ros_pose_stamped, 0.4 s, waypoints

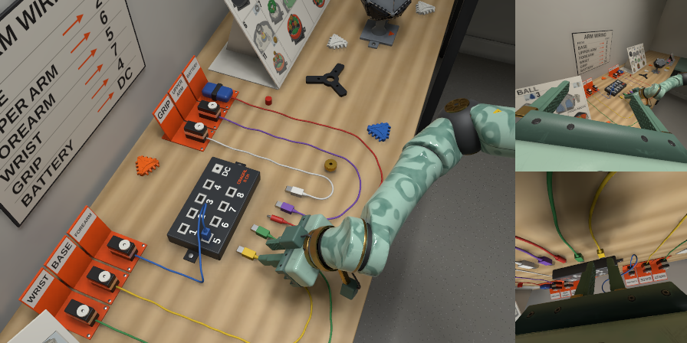R 542 -111 52, 70 -4 -71, 6 100 0, 22. L 454 296 404, 65 -72 -24, -76 -63 -18, 110. Base. Camera 392 231 826, 25 -52 -82, -92 -39 -4
right_pose: {position: {x: 0.5422, y: -0.1109, z: 0.0517}, orientation: {x: 0.029, y: 0.925, z: -0.010, w: 0.380}}
right_gripper: {position: 0.0220}
left_pose: {position: {x: 0.4539, y: 0.2963, z: 0.4038}, orientation: {x: 0.687, y: -0.385, z: 0.584, w: 0.197}}
left_gripper: {position: 0.1100}
base: {forward: 0.0000, left: 0.0000, turn_left: 0.000}

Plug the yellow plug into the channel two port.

right_pose: {position: {x: 0.5806, y: -0.1133, z: 0.0167}, orientation: {x: 0.032, y: 0.925, z: -0.007, w: 0.379}}
left_pose: {position: {x: 0.4538, y: 0.2962, z: 0.4039}, orientation: {x: 0.687, y: -0.385, z: 0.584, w: 0.197}}
base: {forward: -0.0001, left: 0.0000, turn_left: 0.000}
